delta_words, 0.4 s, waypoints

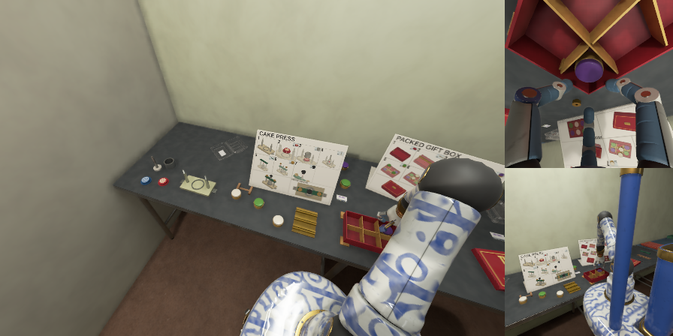R 593 739 368, 32 93 17, 2 -19 98, 54, tips 0 -35 146, 31 19 147, -29 17 146. Base. Camera 812, 0 73 68, 100 0 0

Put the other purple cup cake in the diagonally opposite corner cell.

R up 11 tipaway 0 open 1t500500500i500500500m499501500 B500500500
